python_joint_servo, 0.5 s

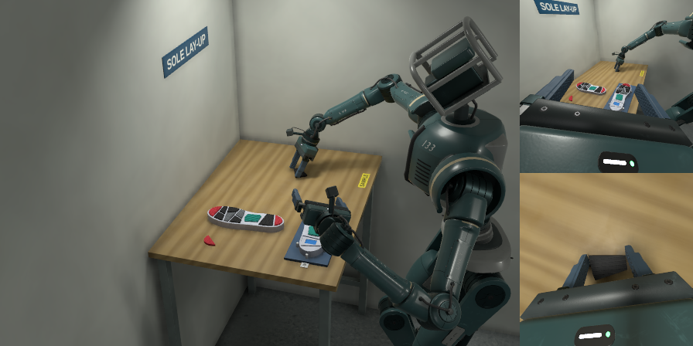R joints 85 78 -114 77 -71 37 -26, 481 -530 20, 42 12 -90, 27 -96 -1, 65. L joints 23 45 5 109 -55 75 -66, 427 207 341, 18 -98 -7, -94 -15 -31, 110. Torso joints 413. Base. Camera 484 1578 1179, 6 -87 -49, -100 -5 -4
right.servo_j([1.478, 1.358, -1.998, 1.351, -1.241, 0.644, -0.458])
right.gripper.move(0.065)
left.servo_j([0.397, 0.792, 0.083, 1.907, -0.965, 1.302, -1.147])
left.gripper.move(0.110)
torso.move(0.413)
base.move(0.000, 0.000, 0.000)

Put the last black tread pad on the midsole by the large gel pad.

right.servo_j([1.525, 1.391, -1.975, 1.389, -1.289, 0.705, -0.420])
right.gripper.move(0.062)
